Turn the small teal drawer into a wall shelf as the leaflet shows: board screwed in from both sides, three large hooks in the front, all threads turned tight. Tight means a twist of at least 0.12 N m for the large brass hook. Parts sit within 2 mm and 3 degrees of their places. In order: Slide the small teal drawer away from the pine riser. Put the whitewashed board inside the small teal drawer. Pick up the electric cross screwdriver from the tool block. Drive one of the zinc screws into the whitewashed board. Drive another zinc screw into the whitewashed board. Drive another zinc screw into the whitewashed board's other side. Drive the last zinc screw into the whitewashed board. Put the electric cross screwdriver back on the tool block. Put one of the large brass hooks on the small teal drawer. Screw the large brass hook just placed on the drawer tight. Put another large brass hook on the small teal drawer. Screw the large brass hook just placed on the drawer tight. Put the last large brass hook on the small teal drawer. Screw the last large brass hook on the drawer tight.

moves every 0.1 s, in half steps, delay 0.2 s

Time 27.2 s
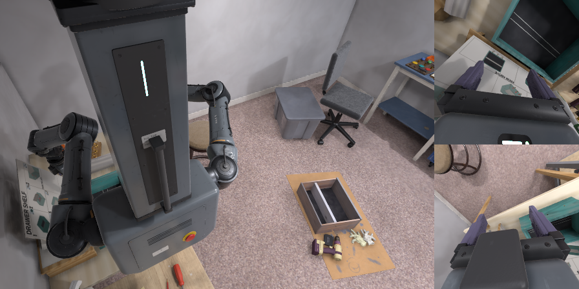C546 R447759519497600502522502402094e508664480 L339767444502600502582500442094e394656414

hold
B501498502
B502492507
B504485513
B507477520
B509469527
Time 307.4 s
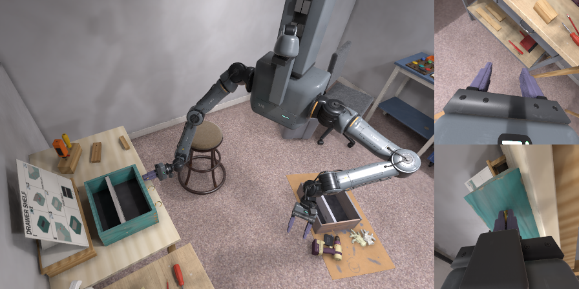C546 R410819485413500451521590461008e485750548 L601776384474577441409500541060e692692419

R500500500406500447500
R500500500406500447500
R500500500406500447500
R500500500406502447500
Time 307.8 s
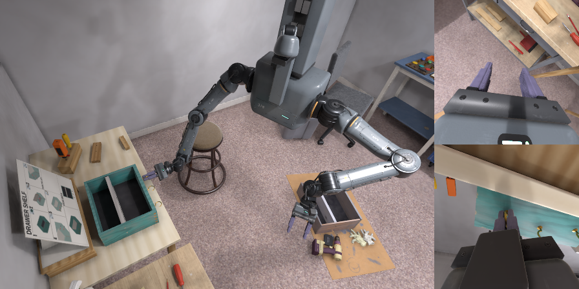C546 R410819485413500451546537419008e487752549 L601776384474577441409500541060e692692419

R500500500406502447500
R500500500404500447500
R500500500404500447500
R500500500406500447500e509506502
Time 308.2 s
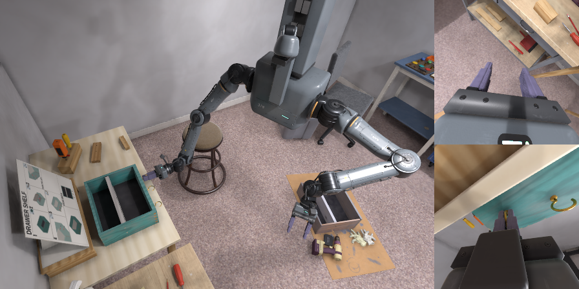C546 R410819485413500451544456421008e490755551 L601776384474577441409500541060e692692419

R500500500406500447500
R500500500406500447500
R500500500406500447500
R500500500406500447500
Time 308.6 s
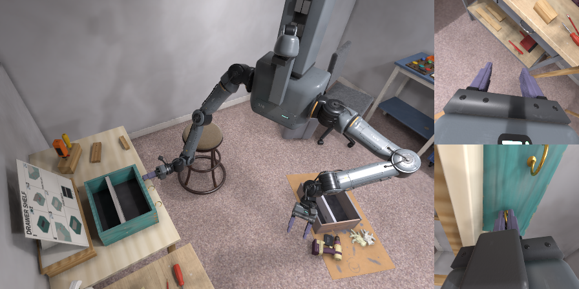C546 R410819485413500451508401485008e493757552 L601776384474577441409500541060e692692419

R500500500406500447500
R500500500406500447500
R500500500406500447500e507506505
R500500500406500447500
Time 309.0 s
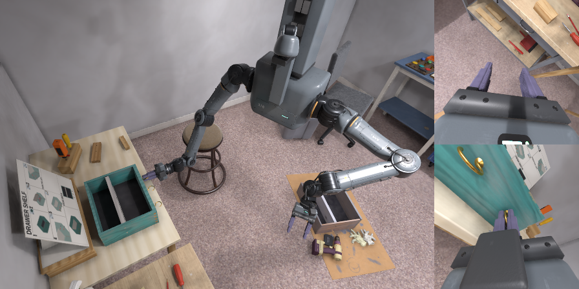C546 R410819485413500451470422554008e497759553 L601776384474577441409500541060e692692419

R500500500406500447500
R500500500406500447500
R500500500406500447500
R500500500406500447500
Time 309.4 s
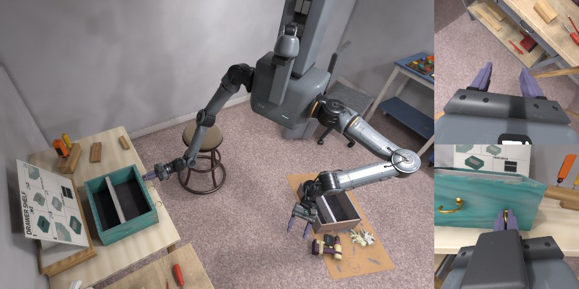C546 R410819485413500451451494587008e499761555 L601776384474577441409500541060e692692419

R500500500406500447500e515506505
R500500500406500447500
R500500500409500449500
R500500500427500459500
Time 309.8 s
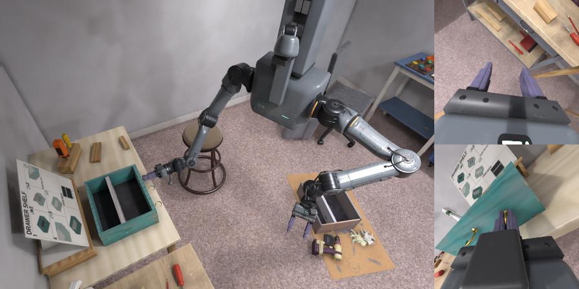C546 R410819485413500451462562568008e502762556 L601776384474577441409500541060e692692419

R500500500446500469500
R500500500451500474500
R500500500454500475500
R500500500462500478500
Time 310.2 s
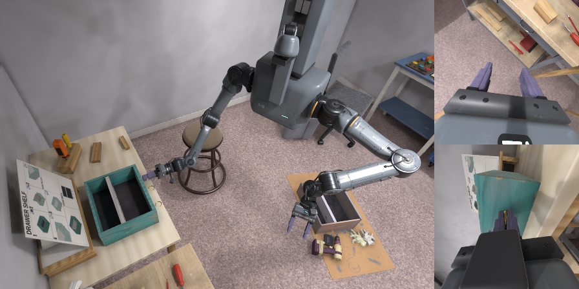C546 R410819485413500451491598517008e507765557 L601776384474577441409500541060e692692419

R500500500469500482500e500502502
R500500500474500485500
R500500500476500485506
R500500500483502489500
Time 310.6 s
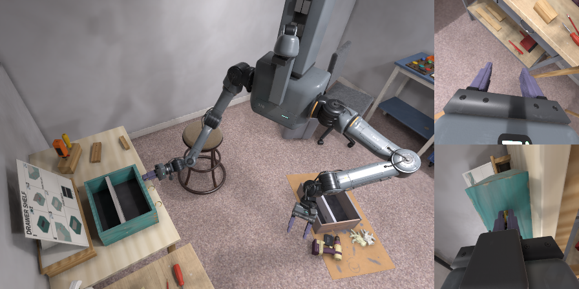C546 R410819485413500451504600492010e508765557 L601776384474577441409500541060e692692419

R500500500491500496506
hold
hold
hold
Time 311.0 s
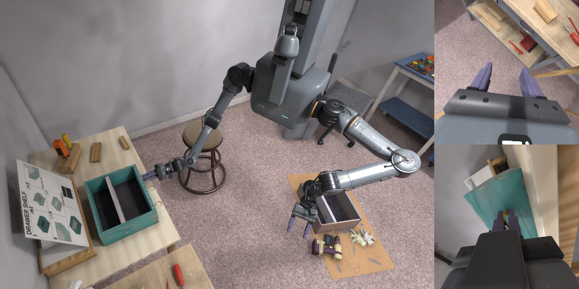C546 R410819485413500451510598481013e508765557 L601776384474577441409500541060e692692419

hold
R500500500498500498528
hold
hold
hold
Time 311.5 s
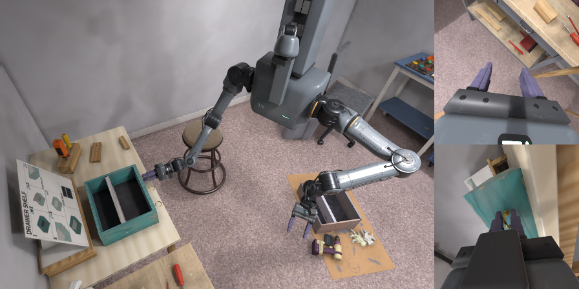C546 R410819485413500451511598481027e508765557 L601776384474577441409500541060e692692419

R505500503
R512500508
R524500515502500500500
R535496521504500499500
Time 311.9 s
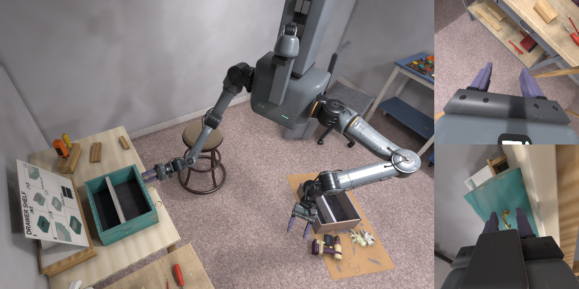C546 R410819485413500451511597480041e509765558 L601776384474577441409500541060e692692419

R540486524513500493500
R538472522524500487500
R531458520536496480500
R528446514547492473500e454446608
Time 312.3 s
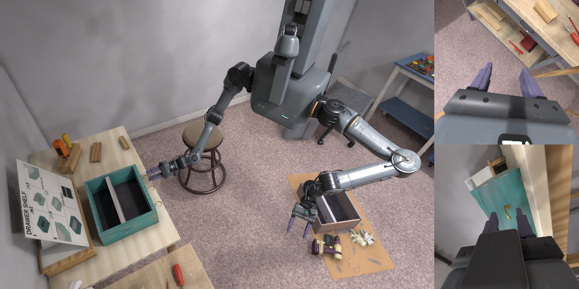C546 R417817489413505451514598485041e512766570 L601776384474577441409500541060e692692419

R525434513553488470500e439432593
R525430511554484467500e433426574
R525436511550484468500
R519448510539486475500
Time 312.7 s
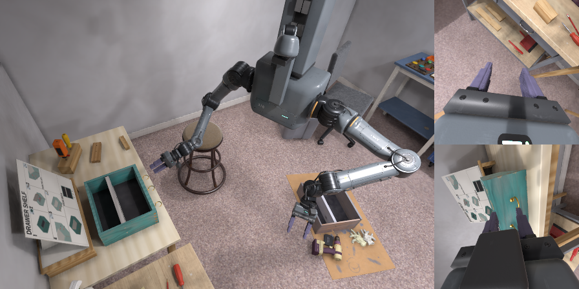C546 R424806493419537454532593519041e504755593 L601776384474577441409500541060e692692419

R516458507530486479500
R513462505526488480500e513520483
R508468508523490483500e536552457
R508476507517492486500e536556443
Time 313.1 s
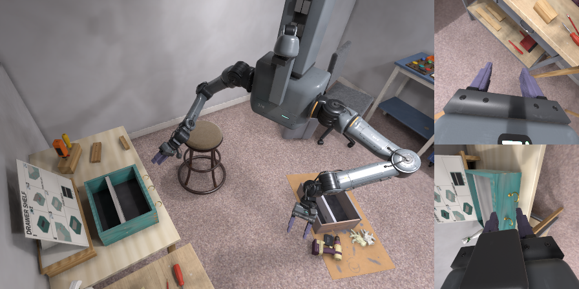C546 R429794495435566462545574551041e495745601 L601776384474577441409500541060e692692419

R505488505510496492500
hold
hold
hold
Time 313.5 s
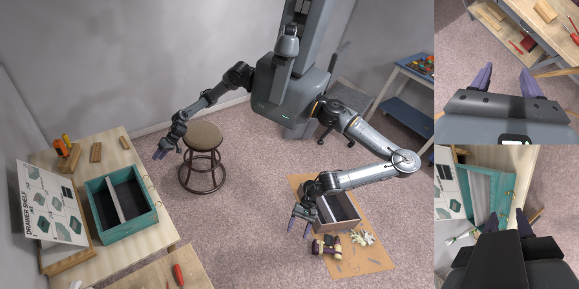C546 R431788497443576468547562563041e501754593 L601776383474577441409500541060e692692419

R500500498
hold
hold
hold
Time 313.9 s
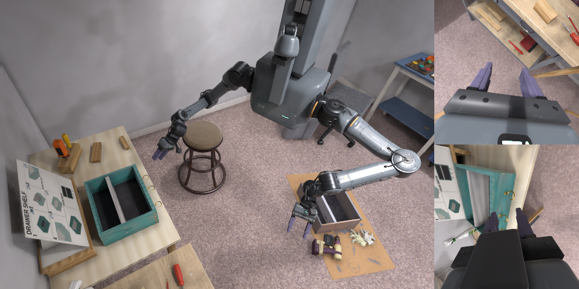C546 R431788497444576468548561563041e501754592 L601776384474577441409500541060e692692419

hold
hold
hold
hold
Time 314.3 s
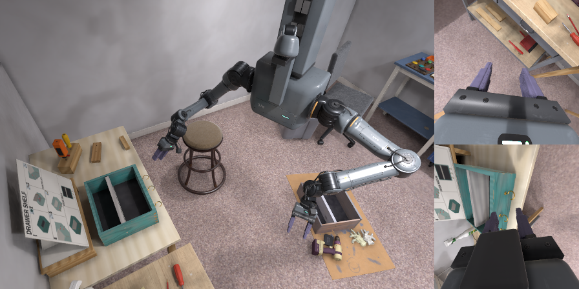C546 R431788497444576468548561563041e501754592 L601776384474577441409500541060e692692419

hold
hold
hold
hold
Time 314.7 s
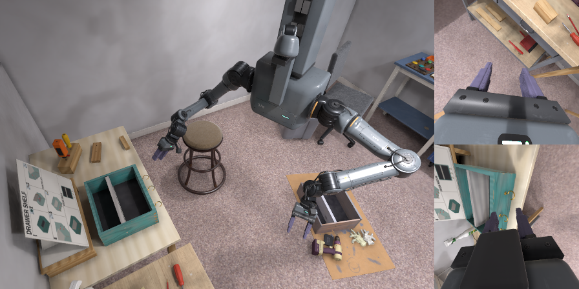C546 R431788497444576468548561563041e501754592 L601776384474577441409500541060e692692419

done
